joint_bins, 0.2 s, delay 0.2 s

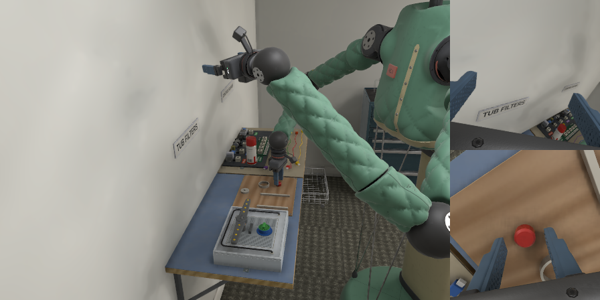R joints 20 63 -59 121 -132 75 -85, 485 -342 29, 0 0 -100, 65 76 0, 45. L joints 50 40 -26 114 -85 48 -10, 781 114 698, 38 -92 -7, -91 -39 13, 110. Torso joints 824. Camera 936 1116 884, -12 -90 -41, -98 17 -7

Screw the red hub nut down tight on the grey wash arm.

128 128 128 127 129 128 126 104 128 128 128 128 128 128 128 255 128
